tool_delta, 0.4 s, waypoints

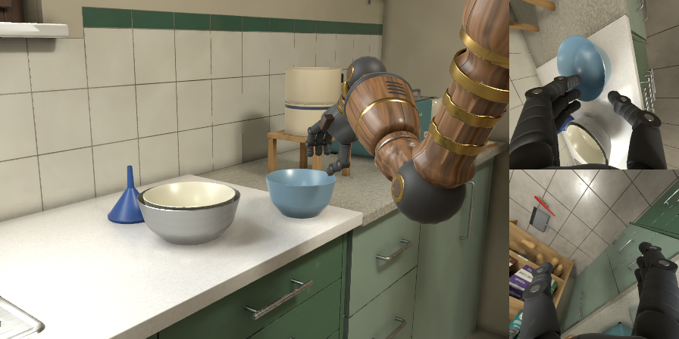R 706 203 1225, 0 100 0, -100 0 -10, 126, tips 0 -75 145, 23 74 147, 0 74 147, -23 74 147. L 158 252 1158, -25 82 52, 35 58 -74, 41, tips 0 31 145, 23 -28 147, 0 -29 147, -23 -28 147. Camera 408, 0 23 97, 100 0 0

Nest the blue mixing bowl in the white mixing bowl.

R500500500 L499505516500500500491t500495500i500505500m500505500r500505500
